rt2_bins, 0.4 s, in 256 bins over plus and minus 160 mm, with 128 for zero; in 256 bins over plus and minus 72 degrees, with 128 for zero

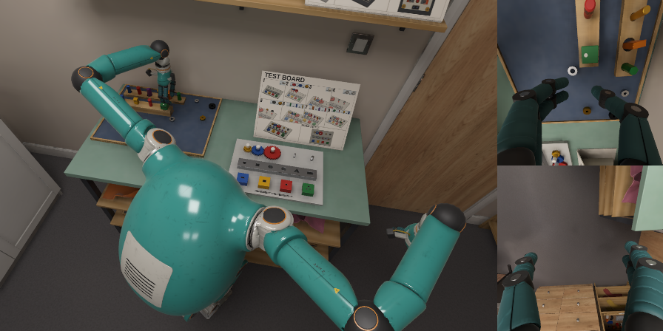R 272 -556 1013, 0 0 -100, 89 46 0, 126, tips 0 -75 146, 12 74 147, -12 74 147. L 385 517 933, 0 0 -100, 93 37 -1, 34, tips 0 26 145, 12 -25 147, -12 -25 147. Base. Camera -253 -357 1824, 50 33 -80, 60 -80 5

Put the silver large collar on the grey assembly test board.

0 128 128 128 128 128 128 0 128 128 128 128 128 128 128 128 128 128 128 128 128 128 128 186 128 128 128 128 128 128 128 128 128 145 94 128
